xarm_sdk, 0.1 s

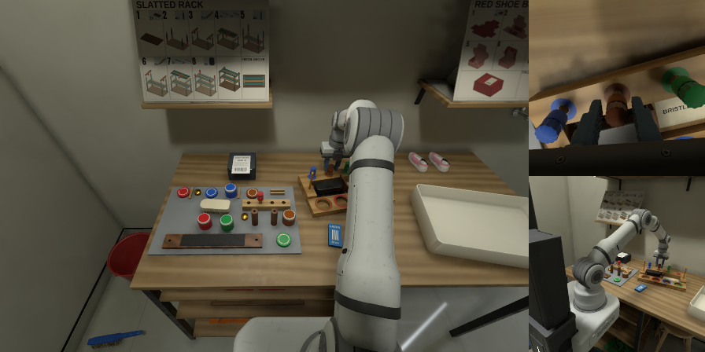R 726 -130 84, 0 0 -100, 0 -100 0, 33. Base. Head 0 44. Camera 6 150 733, 72 0 -69, 0 -100 0
arm.set_servo_cartesian([726.3, -129.9, 84.4, -179.8, 0.2, 0.1])
arm.set_gripper_position(259)
base.move(0.0, 0.0, 0.0)
head.move(0.0, 44.0)

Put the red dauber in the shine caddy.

arm.set_servo_cartesian([725.5, -129.4, 108.0, -179.8, 0.1, 0.1])
